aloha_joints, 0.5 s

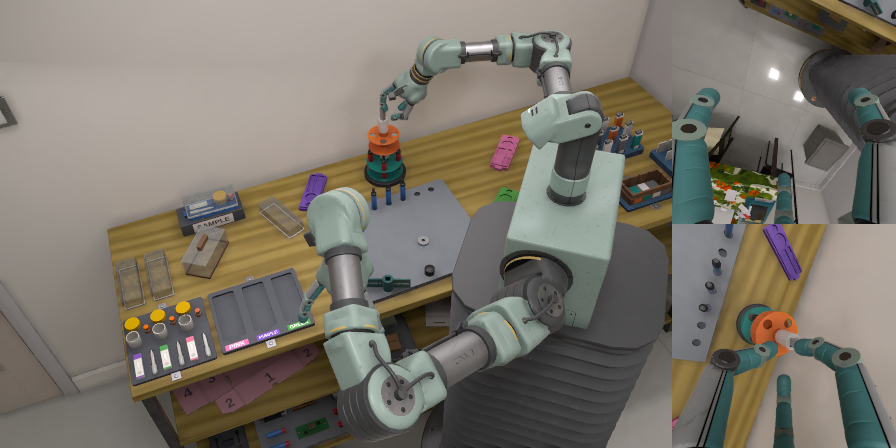R joints 86 81 -85 102 97 -75 99, 520 -502 263, 50 -2 -87, 51 -80 31, 35, tips 0 -16 147, 19 11 147, -34 19 147. L joints 129 61 -91 120 -110 139 -79, 337 301 464, 0 0 -100, 0 -100 0, 142, tips 0 82 147, 71 -41 147, -71 -41 147. Torso joints 427. Base. Camera 30 933 1429, 30 -61 -73, -93 -36 -8
[2.246, 1.073, -1.586, 2.092, -1.912, 2.426, -1.384, 1.00, 0.000, 0.082, 0.147, 0.071, -0.041, 0.147, -0.071, -0.041, 0.147, 1.493, 1.405, -1.487, 1.784, 1.696, -1.300, 1.735, 0.25, 0.000, -0.016, 0.147, 0.019, 0.011, 0.147, -0.034, 0.019, 0.147, 0.427, 0.000, 0.000, 0.000]

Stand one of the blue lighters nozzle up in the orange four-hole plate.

[2.246, 1.073, -1.585, 2.091, -1.913, 2.428, -1.386, 1.00, 0.000, 0.082, 0.147, 0.071, -0.041, 0.147, -0.071, -0.041, 0.147, 1.490, 1.232, -1.671, 1.745, 1.857, -1.491, 1.983, 0.15, 0.000, -0.018, 0.145, 0.014, 0.008, 0.145, -0.021, 0.012, 0.146, 0.427, 0.000, 0.000, 0.000]
